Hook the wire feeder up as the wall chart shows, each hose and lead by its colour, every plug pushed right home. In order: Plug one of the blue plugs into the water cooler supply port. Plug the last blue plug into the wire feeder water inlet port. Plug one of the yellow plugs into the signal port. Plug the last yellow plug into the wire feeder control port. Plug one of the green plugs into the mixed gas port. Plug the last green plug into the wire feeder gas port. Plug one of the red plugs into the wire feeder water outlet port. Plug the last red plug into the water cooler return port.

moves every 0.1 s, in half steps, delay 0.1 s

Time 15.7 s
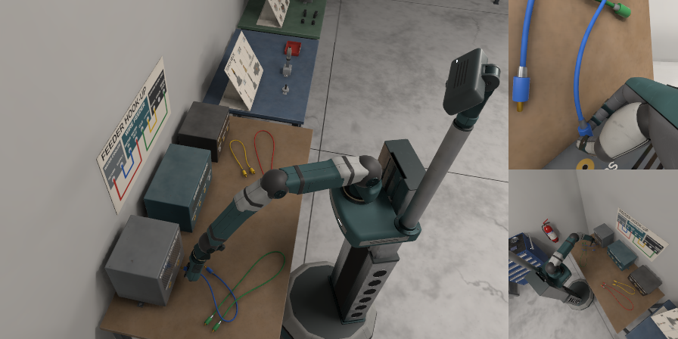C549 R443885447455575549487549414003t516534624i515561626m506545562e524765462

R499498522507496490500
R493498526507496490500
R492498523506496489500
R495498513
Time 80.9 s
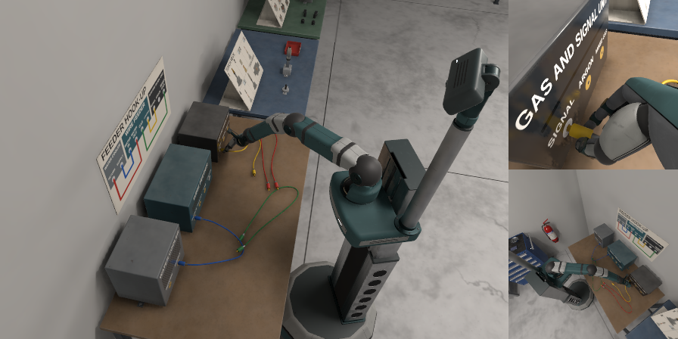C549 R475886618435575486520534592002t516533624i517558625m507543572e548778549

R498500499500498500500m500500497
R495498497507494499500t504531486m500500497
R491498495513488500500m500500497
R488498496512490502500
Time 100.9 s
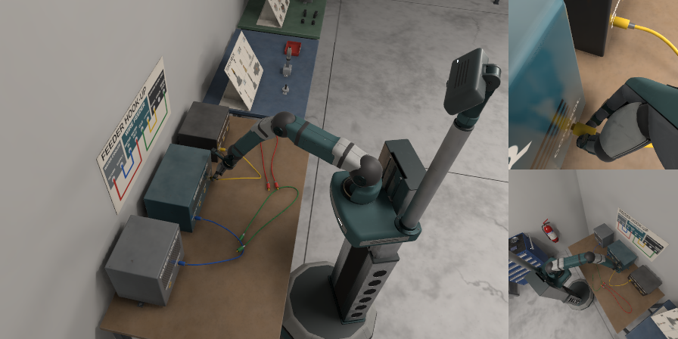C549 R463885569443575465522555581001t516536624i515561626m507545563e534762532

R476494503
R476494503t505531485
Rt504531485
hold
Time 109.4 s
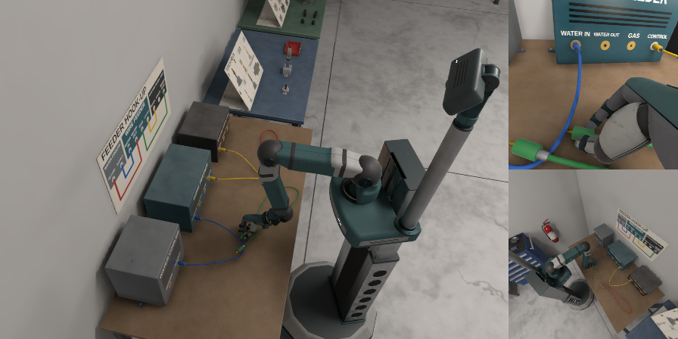C549 R499894496459583462432500573003t517534624i516559626m506545563e522766501

R509468516t499513496i502486495
R506474510500502500500
R502486505
Ri502486495
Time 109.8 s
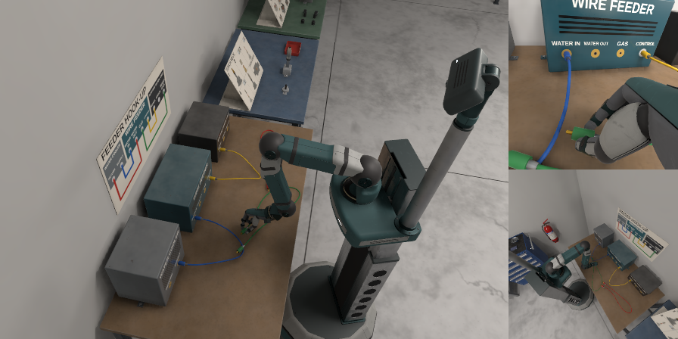C549 R501888499458583463434500575004t515533624i516559626m506545562e523761503

R500500500500500500500
hold
R502496501
R498474504t502515495m500500501
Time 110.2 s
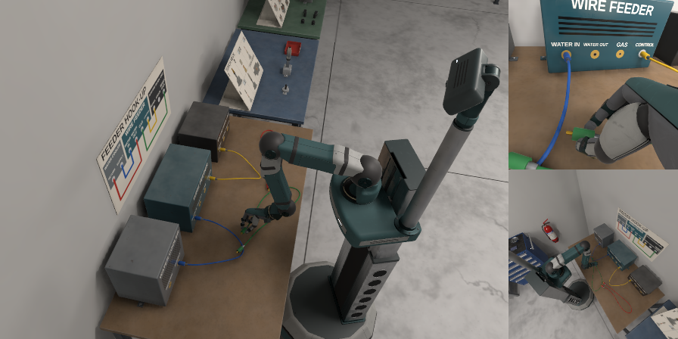C549 R501888499458583463434500575004t515532624i516559626m506545562e523761503

R493448505
R482424513500502500500
R472408522500504500500
R465406527500506500500
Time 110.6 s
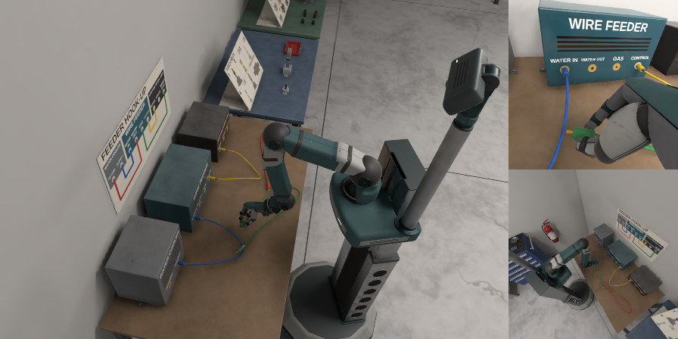C549 R497873502457583464435500576004t516533624i516559626m506545563e527744504

R462408532500506500500
R461410538500506500500
R464414542500508500500
R475430539500508500500
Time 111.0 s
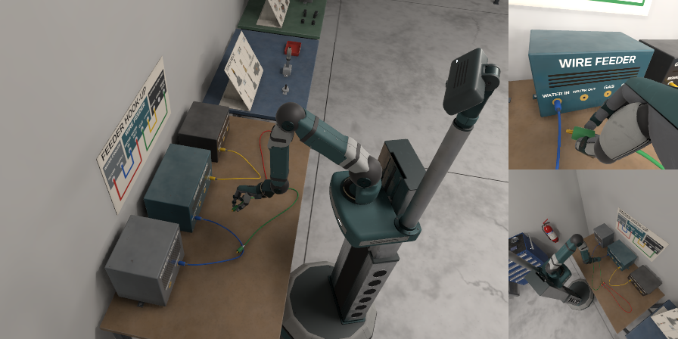C549 R489854510456583466439500579004t516533624i516559626m506545563e538724505

R485450533500506500500
R493472521
hold
R499500502500500500500
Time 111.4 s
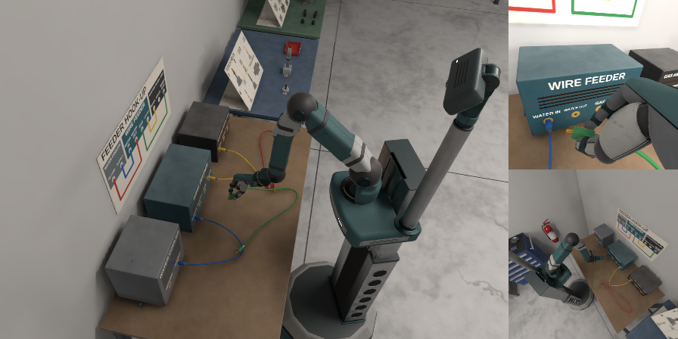C549 R487847514455583467441500581004t516533624i516559626m506545563e544718505

hold
hold
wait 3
B500500495
B500500485
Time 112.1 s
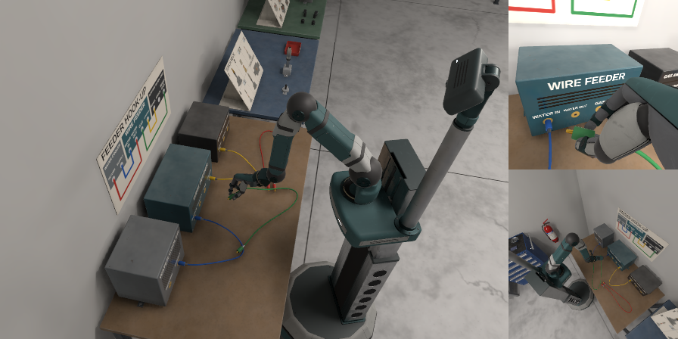C549 R487847514455583467442500581004t516533624i516559626m506545563e543718505

R502500501 B500500473
B500500462
R501500503 B500500452
B500500444
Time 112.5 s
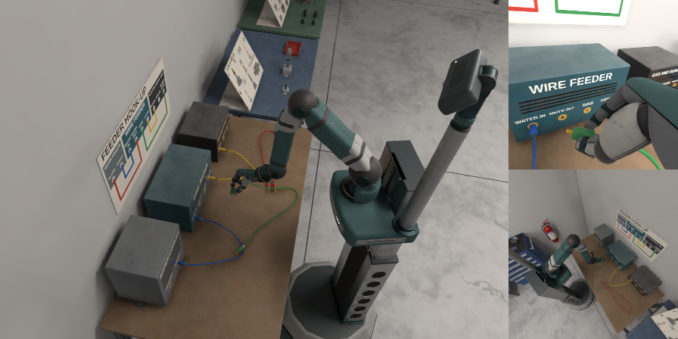C549 R490847526452583472449500586004t516533624i516559626m506545563e546718514

B500500436
B500500430
B500500425
B500500422
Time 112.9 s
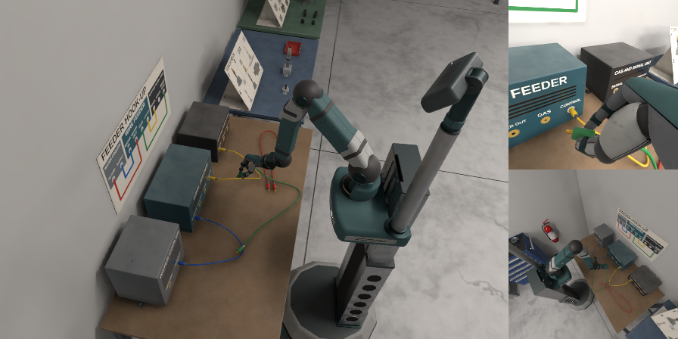C549 R500847551447583482467500594004t516533624i516559626m506545563e553718528

R502500501 B500500420
B500500419
B500500421
Rt502515495i502487495 B500500423
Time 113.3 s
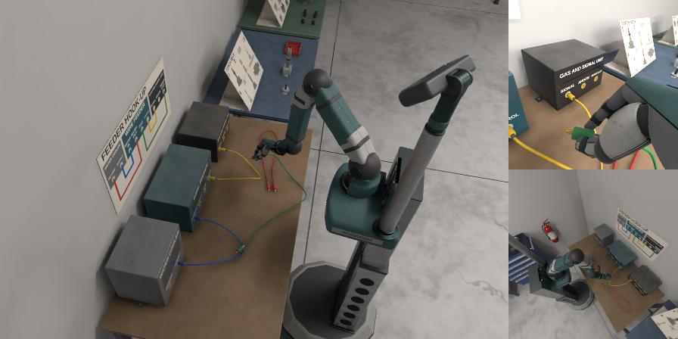C549 R518847577444583495490500600004t516533624i516559626m506545563e564718543

R502498501500500500500 B500500428
B500500434
R500500500 B500500442
B500500450
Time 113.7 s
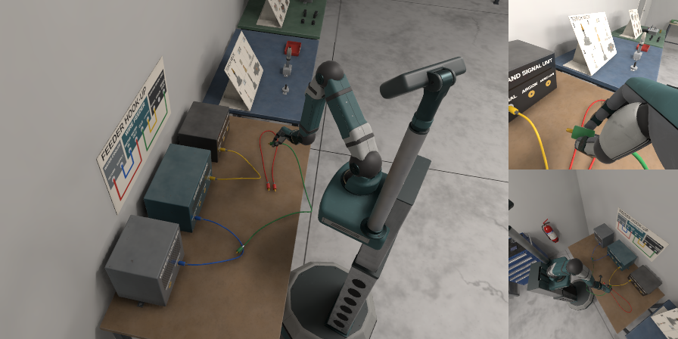C549 R537847595444583505509500600004t517533624i516559625m506545563e574718551

B500500459
B500500470
B500500481
R498500499 B501500492
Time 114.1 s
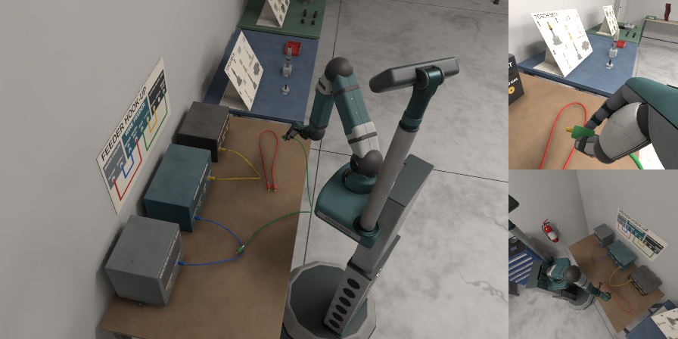C549 R552847605446583512522500598004t517533624i516559625m506545563e583718557

B508500498
B523500501
B538500501
B545500501
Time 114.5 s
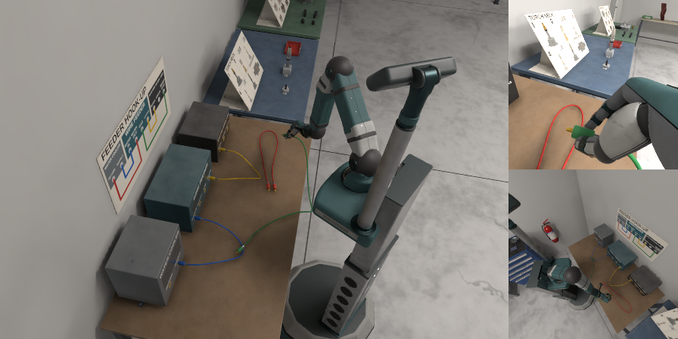C549 R548846609445583513523500597004t517533624i516559625m506545563e576718563

B543500501
B533500501
B517500501
Rt499515495i502487496
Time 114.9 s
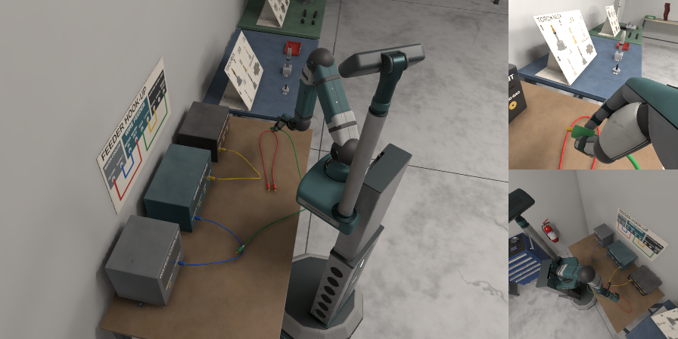C549 R535847620446583513523500597004t517533624i516559625m506545563e565718572

R505496496
hold
hold
hold
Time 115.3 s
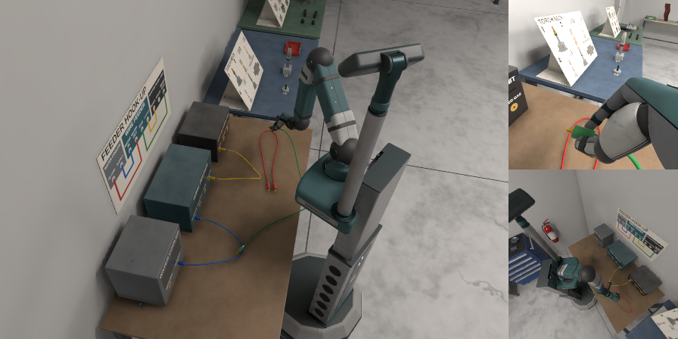C549 R535847620446583513523500597004t517533624i516560626m506545563e566718572

hold
hold
hold
hold
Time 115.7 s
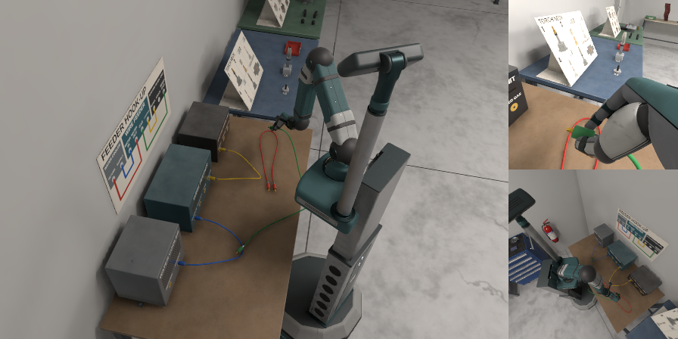C549 R535847620446583513523500597004t517533624i516560626m506545563e566718572

hold
hold
hold
hold
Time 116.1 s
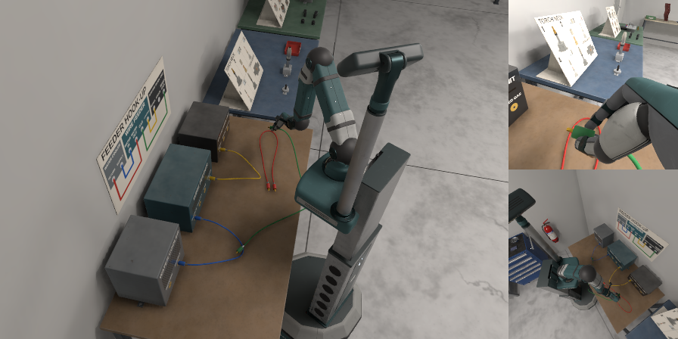C549 R535847620446583513523500597004t517533624i516560626m506545563e566718572

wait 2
R486484513495502502500
R469474529487502502500
R447490548483502502500t500515495i503485495
R431518565481502501500t500515495
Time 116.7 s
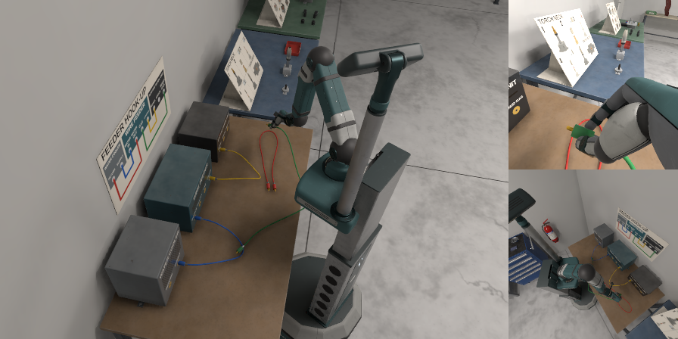C549 R530844624445583509524506597003t516534624i515560626m506545563e565716569

R423542572481502501500t500518494i503481493
R424554570483502502500t501520492i503479491
R428560566486504501500t502523491i504476490
R432566563486504501500t503525489i505474488
